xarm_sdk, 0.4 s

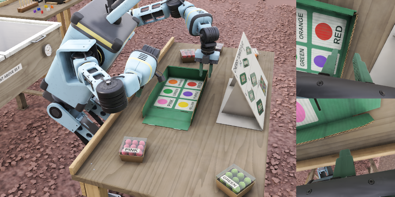R 298 -203 887, -29 3 -96, -10 -99 0, 0. L 578 44 882, -3 0 -100, 99 -10 -3, 33. Base. Camera 644 -1392 1636, -21 82 -53, 97 22 -4
right.set_servo_cartesian([298.4, -202.9, 887.1, 179.8, 16.9, -5.9])
right.set_gripper_position(0)
left.set_servo_cartesian([578.0, 44.4, 881.5, -178.3, 0.1, 84.0])
left.set_gripper_position(254)
base.move(0.0, 0.0, 0.0)

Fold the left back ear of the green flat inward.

right.set_servo_cartesian([298.6, -202.4, 887.3, 179.7, 17.0, -6.0])
left.set_servo_cartesian([577.5, 44.2, 878.7, -178.2, 0.1, 84.2])
left.set_gripper_position(230)
base.move(0.0, 0.1, 0.0)
